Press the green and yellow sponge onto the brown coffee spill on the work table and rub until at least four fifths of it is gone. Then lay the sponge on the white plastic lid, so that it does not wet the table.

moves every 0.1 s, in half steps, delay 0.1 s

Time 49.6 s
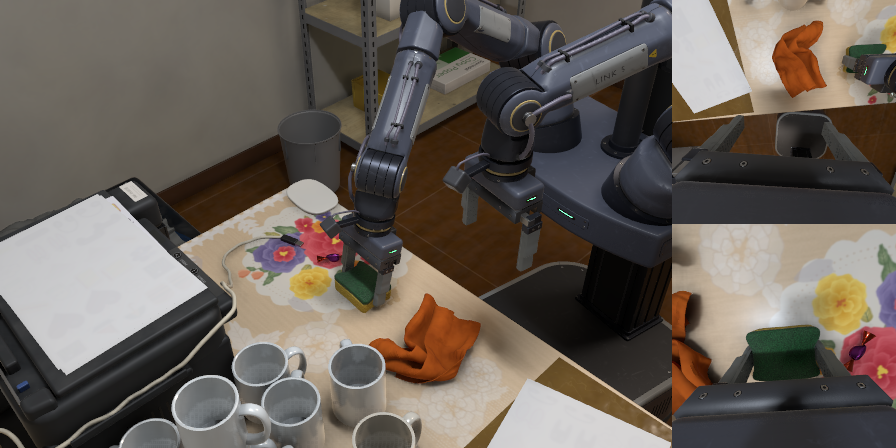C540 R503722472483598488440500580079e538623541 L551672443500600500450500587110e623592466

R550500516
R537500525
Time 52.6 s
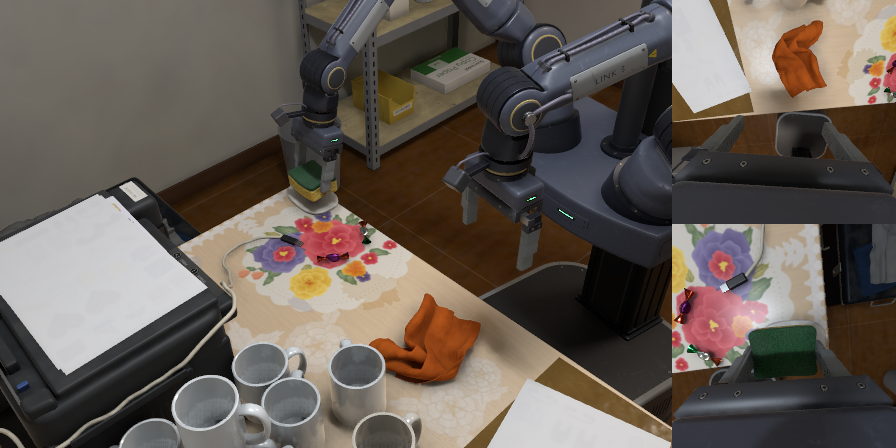C540 R478712542483598487440500580079e536606589 L551672443500600500450500587110e624592466

R498536513
R501524506
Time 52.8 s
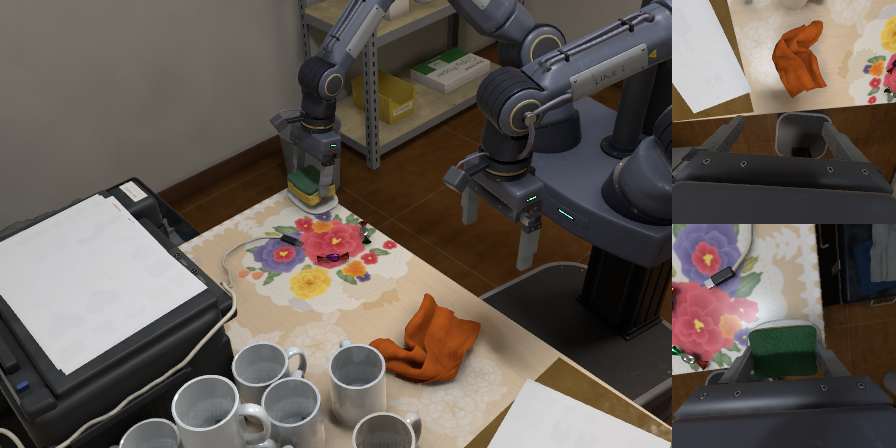C540 R477716544484598488440500580079e534608590 L551672443500600500450500587110e624592466

hold
hold
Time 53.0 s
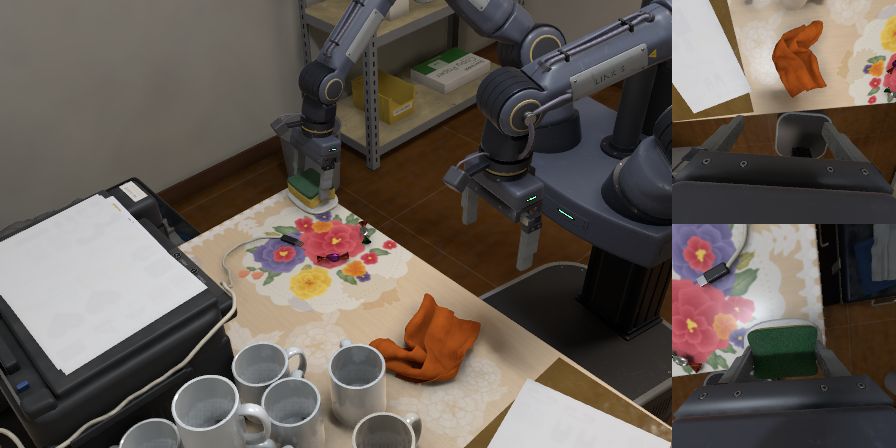C540 R477719544483598488440500580079e533610590 L551671443500600500450500587110e624592466

R500500500
hold
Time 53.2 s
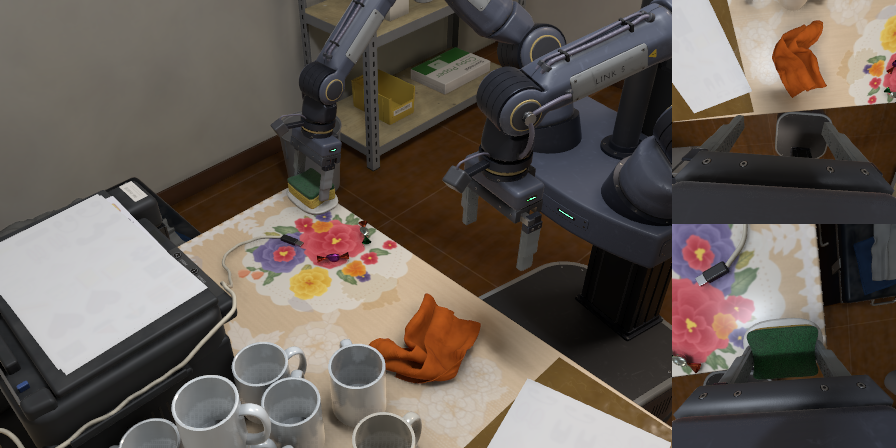C540 R477719544483598488440500580079e532610590 L551671443500600500450500587110e624592466

R502500499500500500531
R503498501
